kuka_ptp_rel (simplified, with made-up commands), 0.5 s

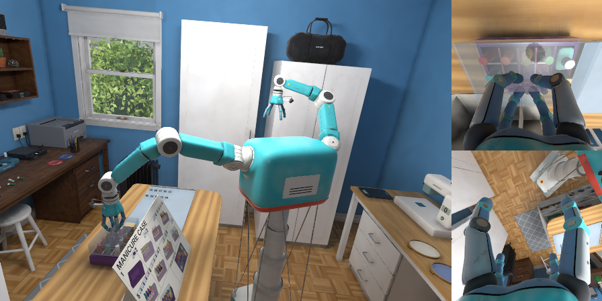R joints 131 53 -87 83 -48 104 151, 394 -141 523, 0 0 -100, 0 100 0, 126, tips 0 -73 123, 72 0 123, 0 72 123, -72 0 123. L joints 43 115 -120 68 -20 50 -57, 49 796 114, -3 -5 -100, 95 32 -4, 18, tips 0 17 122, 17 0 123, 0 -14 122, -13 0 122. Torso joints 564. Base. Camera -978 747 824, 87 -37 -33, -36 -93 8

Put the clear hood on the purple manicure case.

L: PTP_REL {A1 -0.12, A2 1.58, A3 -0.28, A4 4.25, A5 0.30, A6 -5.03, A7 -0.38}
L: GRIP(3.1)
L: SET_index({index_x 0.0, index_y 0.0, index_z -0.1})
L: SET_middle({middle_x 1.0, middle_y 0.0, middle_z 0.0})
